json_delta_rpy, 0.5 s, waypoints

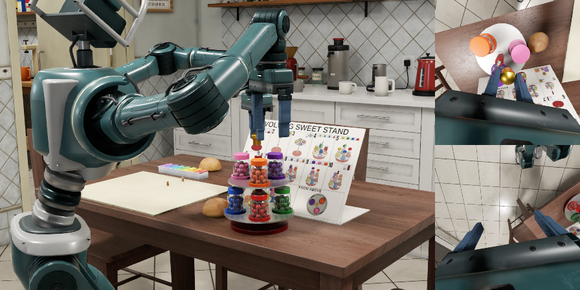R 339 -362 370, -1 0 -100, 0 100 0, 110. L 531 113 265, 1 0 -100, -5 100 0, 31. Base. Camera -233 -1522 575, 36 92 -18, 93 -37 -2

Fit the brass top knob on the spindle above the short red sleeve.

{"right": {"position": {"x": -0.3, "y": 0.4, "z": 0.5}, "rotation": {"roll": -0.1, "pitch": -0.5, "yaw": -0.1}}, "left": {"position": {"x": 3.7, "y": -17.2, "z": 0.9}, "rotation": {"roll": 0.1, "pitch": 0.0, "yaw": 3.5}, "grip": 0.20}, "base": {"forward": 0.1, "left": -0.1, "turn_left": 0.0}}
